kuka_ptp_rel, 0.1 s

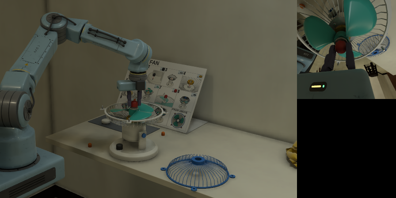R joints -30 60 -79 104 36 88 34, 539 -132 204, 0 0 -100, 81 -59 0, 26. Torso joints 541. Camera -748 -1129 735, 77 56 -30, 60 -80 2

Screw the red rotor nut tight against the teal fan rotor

PTP_REL {A1 -0.15, A2 2.00, A3 -2.40, A4 0.26, A5 0.27, A6 3.23, A7 8.84}
GRIP(0.0)
SET_torso({t1 -1.1})
